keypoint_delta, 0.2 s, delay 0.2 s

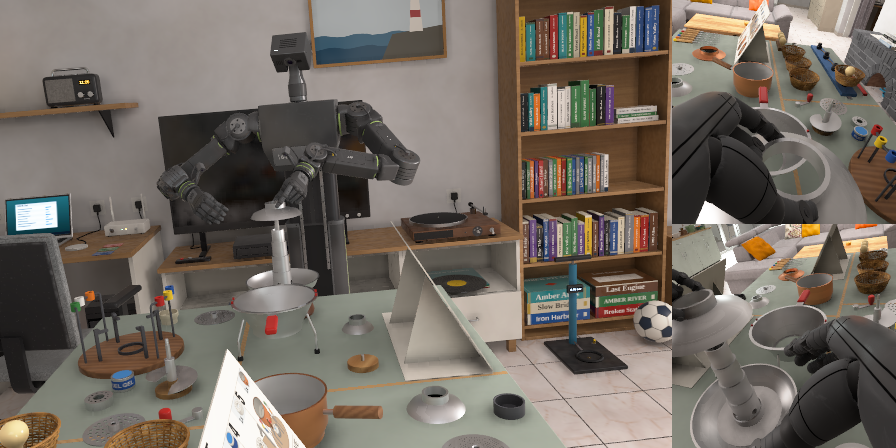R -358 307 1769, 79 61 6, 7 0 -100, 81, tips 13 -10 103, 18 89 104, 3 90 105, -11 90 102, -24 88 86. L -190 277 1683, -73 65 -20, -27 -1 96, 33, tips 12 -11 104, 13 -76 106, 5 -38 52, -9 -36 47, -18 -35 43. Base. Camera 1348, -2 20 98, 100 8 0

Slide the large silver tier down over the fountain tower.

R501500500499499500499500500t500500500i500500500m500500500r500500500l500500500 L500546501503500484495500513t502489499i501511501m500500500r500500500l500500500 B500500500
